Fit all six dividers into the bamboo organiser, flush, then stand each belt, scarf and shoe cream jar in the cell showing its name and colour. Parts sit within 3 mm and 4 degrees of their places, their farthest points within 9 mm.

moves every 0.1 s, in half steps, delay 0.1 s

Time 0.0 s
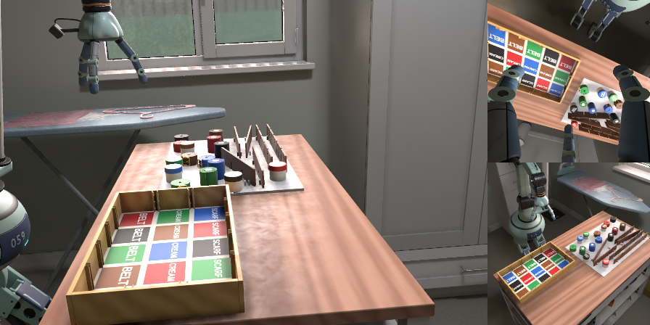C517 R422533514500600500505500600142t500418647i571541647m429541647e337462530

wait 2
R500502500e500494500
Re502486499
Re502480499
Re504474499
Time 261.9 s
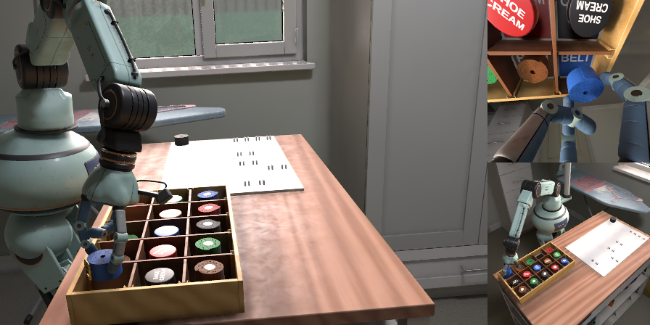C517 R434595434473595483464474410049t500528603i552530647m492504647e413486505

R500554500
R500552500498500501500
R500538500
R501524502
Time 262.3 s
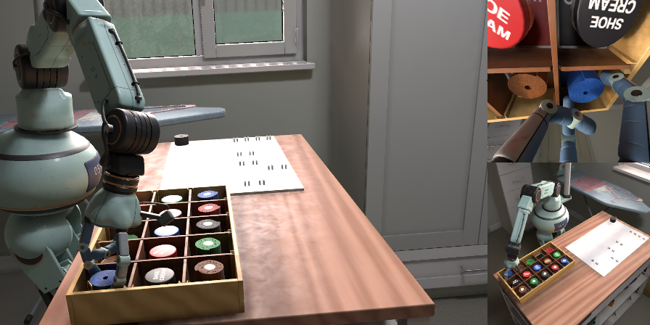C517 R434606434473595483464474410049t500528603i552530647m492504647e414493502

R500510500
Ri499500500m501500500
Rm501499499
Ri497500499
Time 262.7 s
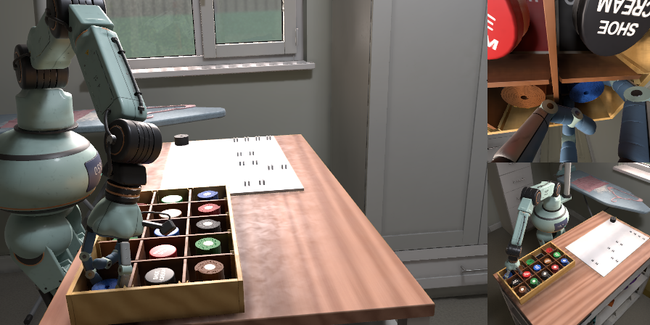C517 R434609433473595483464474410049t500528603i553530647m492504647e415495502

Ri506505500m500500498
Ri508506500m498502499
Ri508505500m496503499
Ri510504498m494504500
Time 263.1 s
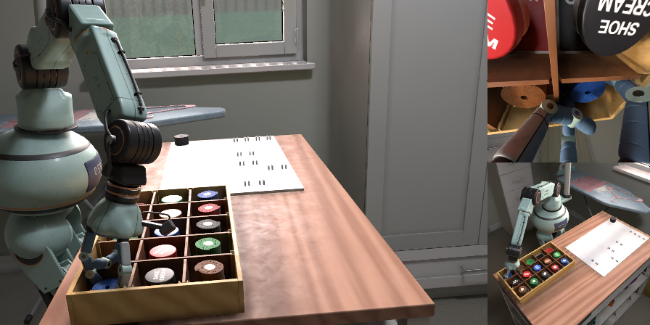C517 R434609434473595483464474410052t500528603i556533647m494504645e415495502

Ri512504497m493503502
Ri513504497m492502505
hold
hold
R502500499
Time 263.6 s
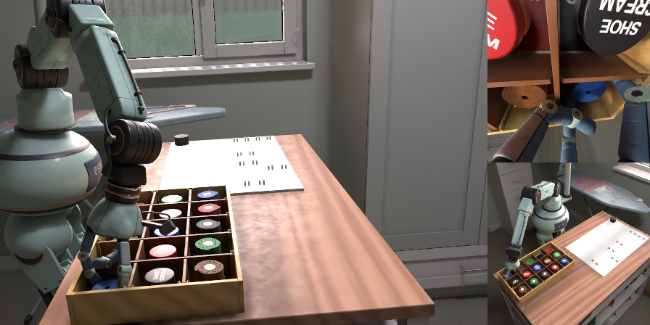C517 R434609434473595483464474410056t500528603i560535648m492506646e415495502

hold
hold
R502482499
R501460502
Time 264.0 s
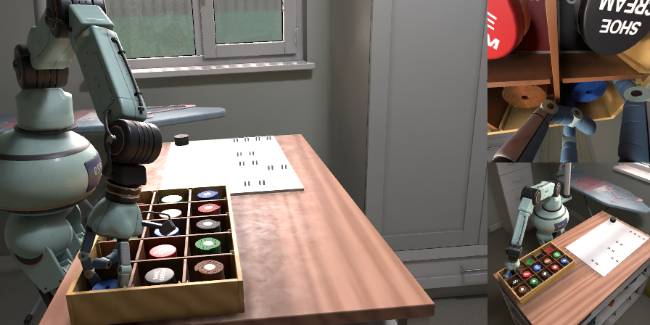C517 R434609434472595483464474410056t500528603i560535648m492507647e415495502

R501434512
R502420529i498501498m503497498
R499442564500498500500m505498498
R496470596503494500500i491497501
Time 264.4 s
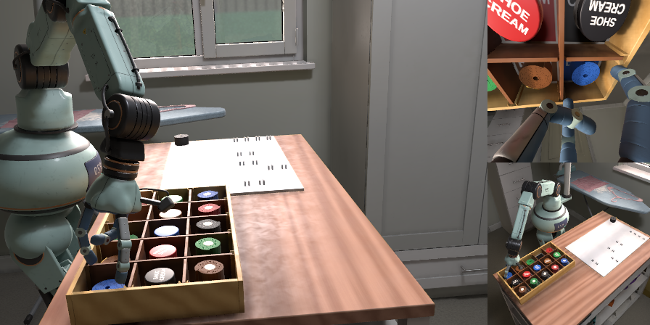C517 R434597437473595483464473410065t500528603i568537645m487507649e413485506

R494488610503492500500
R496496612501490502500i499499501
R497500611501490502500
R497500611503490500500
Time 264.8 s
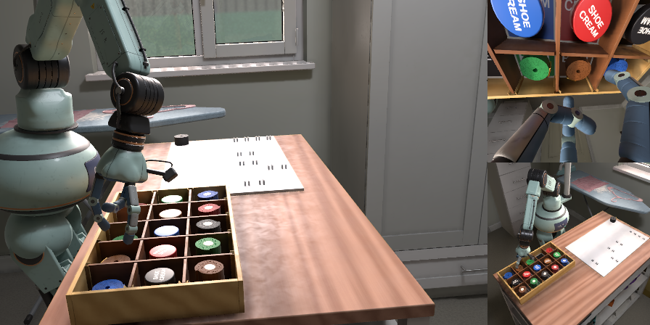C517 R433593459474595481470474408056t500528603i559534646m491505647e414470519

R496500612503490500500
R496500612503490500500
R496500612503490500500
R497500611503490500500
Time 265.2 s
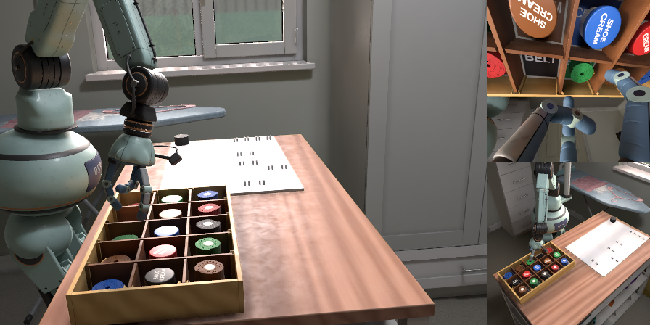C517 R433592484475595480477474406056t500528603i560534647m491505647e415461531

R496500609502490499500
R496500612502490499500
R496500612503490500500
R496500612501490502500
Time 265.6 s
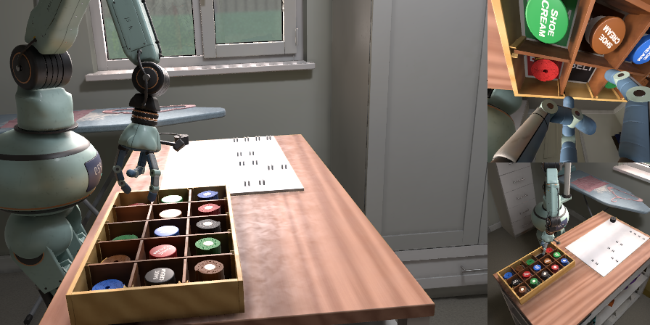C517 R432592508478595478485475404056t500528603i560534647m491505647e415454545

R496500609501490502500
R497500611503490500500
R497500611503490500500
R497500611503490500500
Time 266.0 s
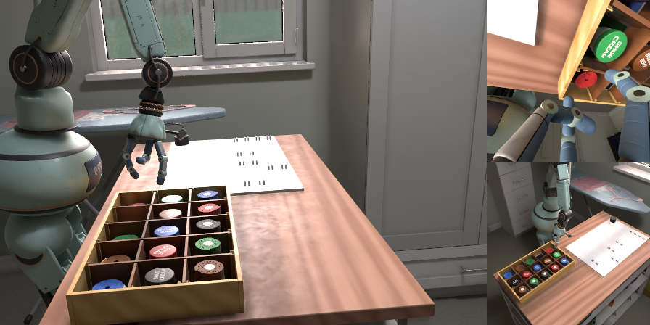C517 R431592533479595477493475404056t500528603i560534647m491505647e416451558

R498500612503490500500
R496500612503490500500
R496500612503490500500
R497500614503490500500
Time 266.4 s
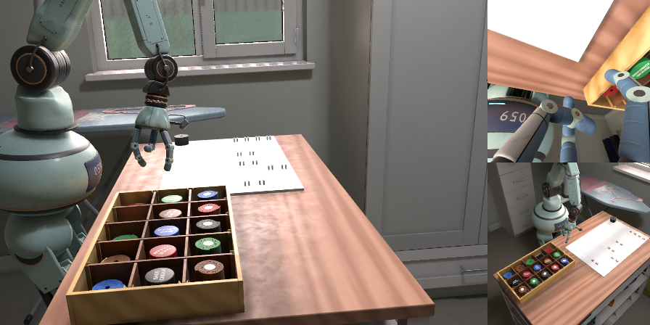C517 R430592557481595475501475403056t500528603i560534647m491505647e415449573

R498500612503490500500
R498500612503490500500
R498502612503490500500
R498502612504490502500
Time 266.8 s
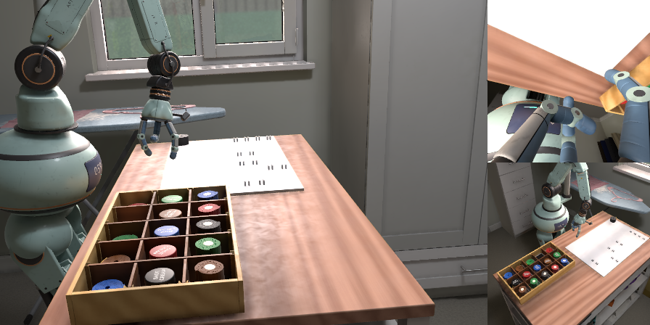C517 R429591581483595474509475404056t500528603i560534647m491505647e413450587

R498500612504490502500
R500500614503490500500
R498500615503490500500
R498500615503490500500
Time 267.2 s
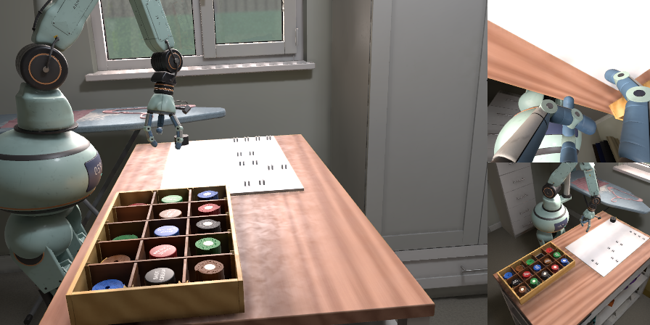C517 R429592605485595473517476404056t500528603i560534647m491505647e411452601

R498500612501490502500
R498500612501490502500
R497500614503490500500
R497500614503490500500
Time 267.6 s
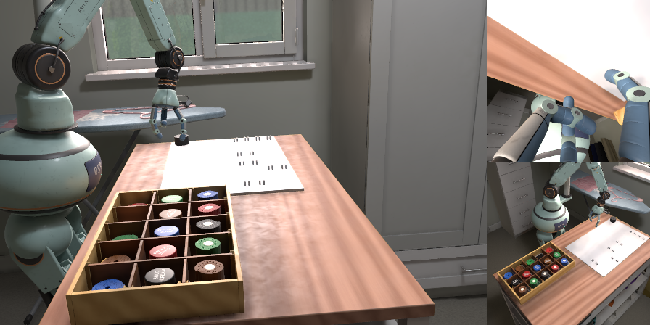C517 R428591630486595472524476406056t500528603i560534647m491505647e409456613

R498500612503490500500
R498500612503490500500
R496500612501490502500
R496500612501490502500
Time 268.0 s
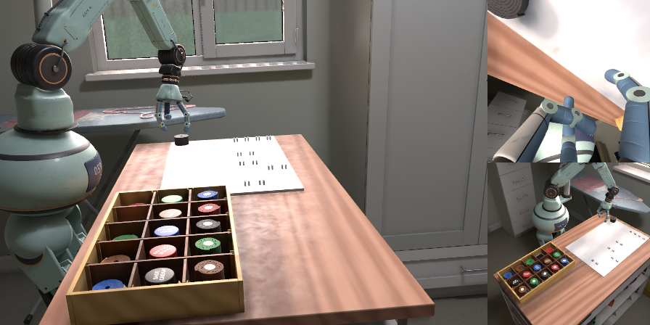C517 R428591654489595472532477408056t500528603i560534647m491505647e406463626

R496502609503490500500
R497506604503492500500
R498510585
R498516562
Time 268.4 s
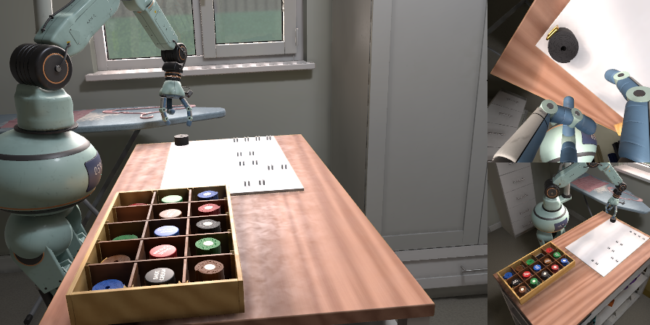C517 R427592678490595472538477410056t500528603i560534647m491505647e404474638

R499518538
R500518520
hold
R500504503
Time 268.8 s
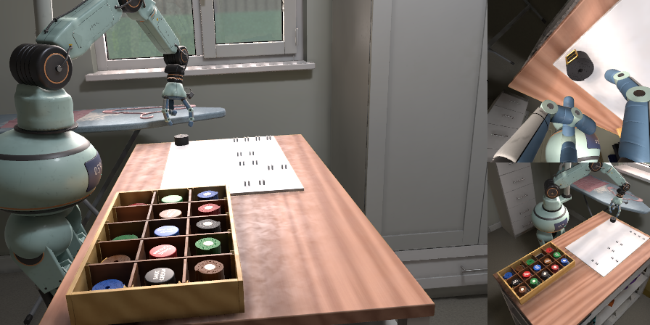C517 R426596688490595472539477411056t500528603i560534647m491505647e404482643

hold
R500500500
hold
R500502500
R500504500
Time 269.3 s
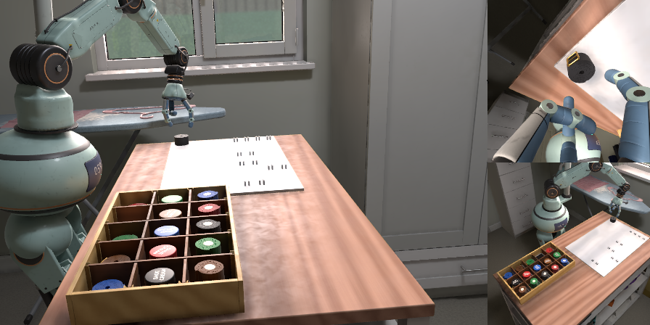C517 R426596688490595472539478410056t500528603i560534647m491505647e404482644

hold
hold
hold
R500506500
R500514500500498500500
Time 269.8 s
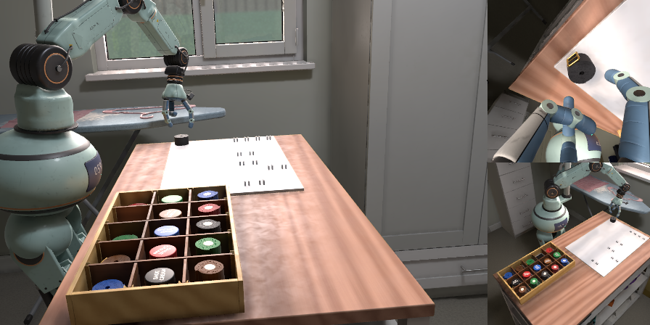C517 R426597688490596472538478410056t500528603i560534647m491505647e404482644

R502524499
R501534502
R501540502
R500540500
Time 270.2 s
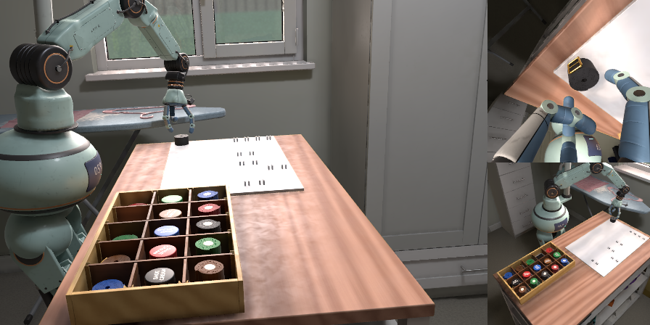C517 R427603688490595472539478411056t500528603i560534647m491505647e405486645

R499530498
R500518500
hold
R502502499
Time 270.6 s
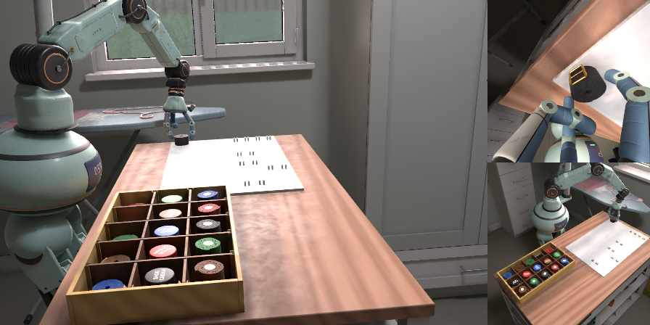C517 R427608688490595472539478411056t500528603i560534647m491505647e406490647

hold
hold
Ri492496500m502499500
hold
hold
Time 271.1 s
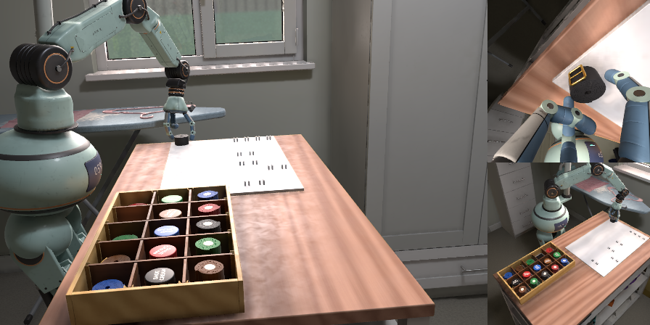C517 R427608688490596472539478411055t500528603i559534647m491505647e406490647

Ri495498500
Ri494497500m503500499
Ri492496500m504500498
Ri491495500m505500497
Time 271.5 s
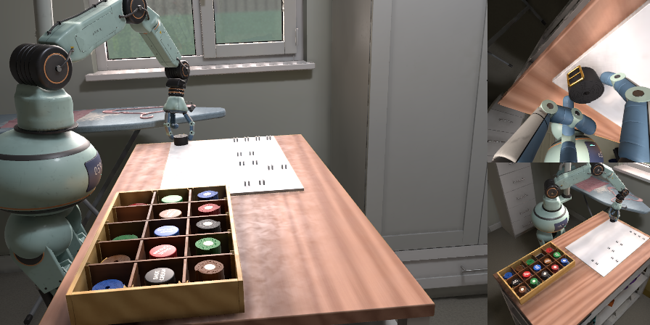C517 R427608688490596472539478411050t500528603i553531646m492504647e406490647

Ri490495501m506500497
Ri490495501m507501497
Ri489495501m509503497
hold
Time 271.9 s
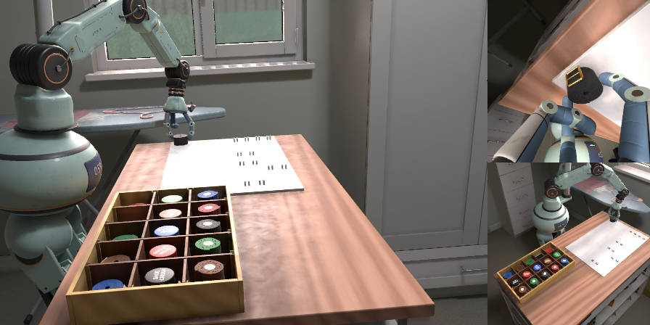C517 R427608688490595472539478411049t500528603i552529647m492503646e406490647

hold
R500482500
R500460500
R499432498
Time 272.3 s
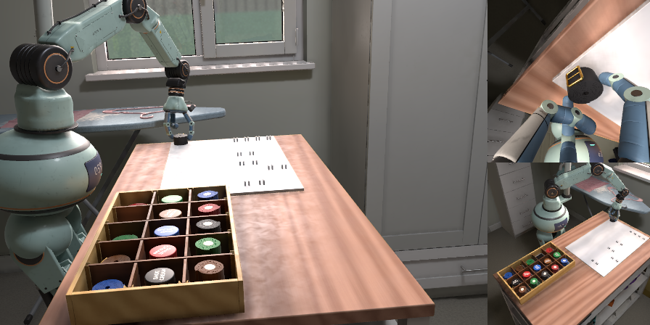C517 R427607688490595472539478411049t500528603i552530647m492503646e406489647

R500414490
R500428454500502500500
R500456414500506500500
R502478395498512501500
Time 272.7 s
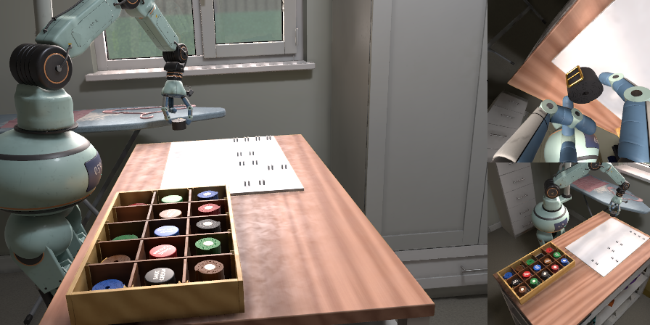C517 R427592684490596473539478410049t500528603i552530647m492503646e404477640

R503492389498514501500
R503498389497514500500
R503498389499514498500
R503500389500514500500
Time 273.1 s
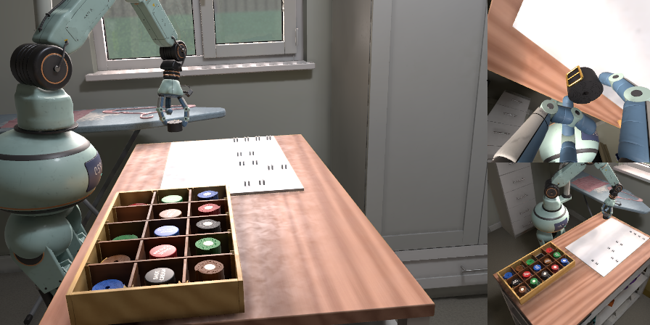C517 R427589660487596473530478407049t500528603i552530647m492503646e405464627

R501500390498514501500
R502498388497516500500
R502498388497516500500
R501498390498514501500
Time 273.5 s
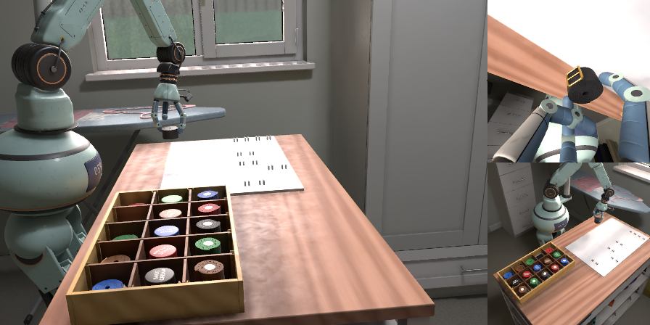C517 R427589636485596475519478404049t500528603i552530647m492503646e407456614

R501498390500514500500
R503498389499514498500
R501500390497514500500
R503500389497514500500
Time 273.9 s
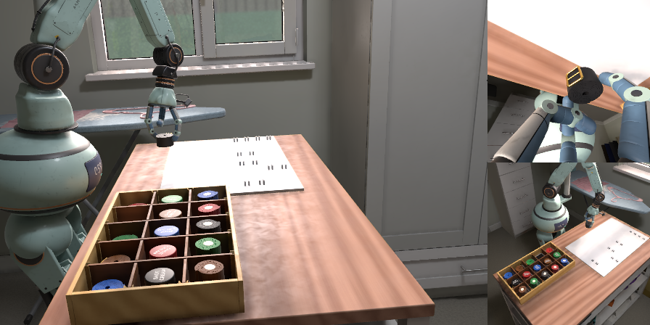C517 R427588612482596477508479403049t500528603i552530647m492503646e409450601

R503498389497514500500
R502498388498514501500
R502498388500514500500
R503500389499514498500
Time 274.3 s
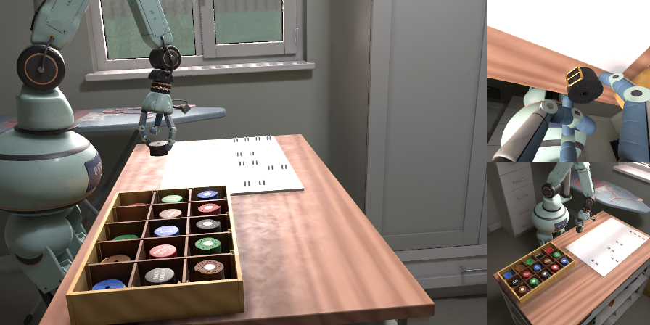C517 R427588588479596479497478402049t500528603i552530647m492503646e410448588

R504500388497514500500
R504498388497514500500
R504498388497514500500
R503498386497514500500
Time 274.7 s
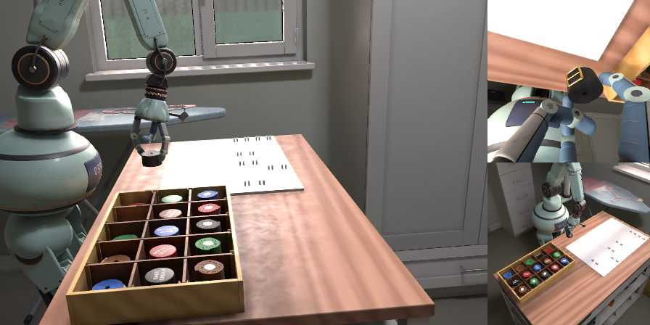C517 R427588564477596482486479403049t500528603i552530647m492503646e411447574

R504500388497514500500
R504500388497514500500
R504498388497514500500
R503498386497514500500
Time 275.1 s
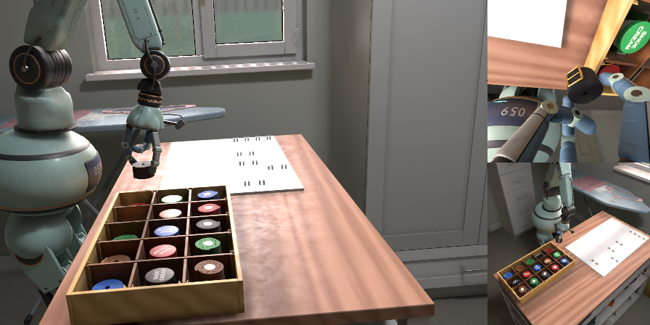C517 R428588539475596485476479405049t500528603i552530647m492503646e411448560

R504500388497514500500
R505502392498512501500
R505504398498510501500
R504510414497506500500
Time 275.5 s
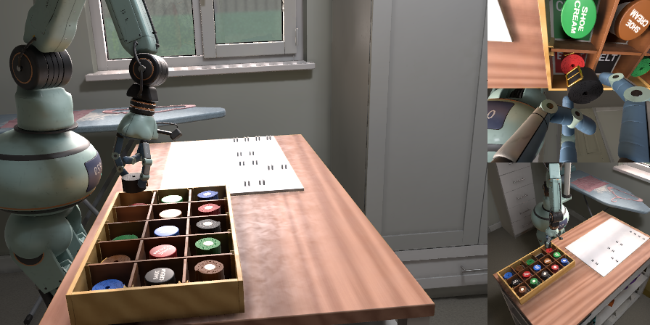C517 R428588516474596488466479408049t500528603i552530647m492503646e411451547

R504514436497502500500
R502516460
R503516480
R504512492
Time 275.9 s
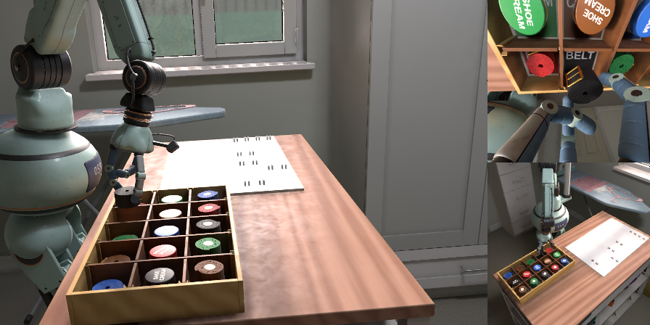C517 R428591501473596488463479410049t500528603i552530647m492503646e413456538

R500508497
hold
hold
hold
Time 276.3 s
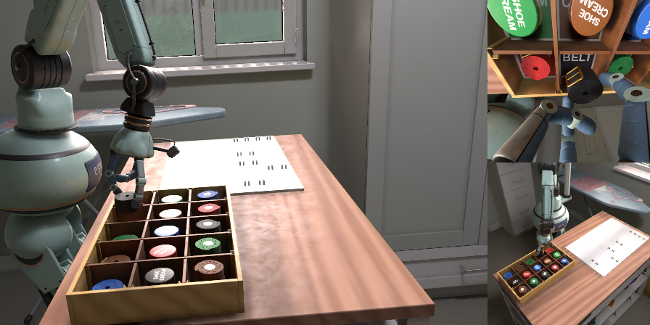C517 R428593500473596488463478410049t500528603i552530647m492503646e414457537

hold
R502506499497500500500
R502518499496500498500
R500534500
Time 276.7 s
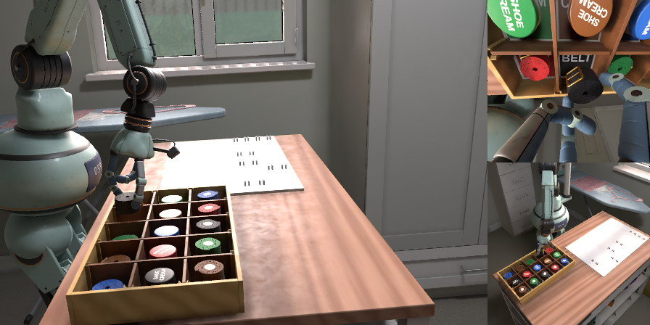C517 R428594500474596486463477410049t500528603i552530647m492503646e414457537

R500546500
R500552500
R500552500
R500540500
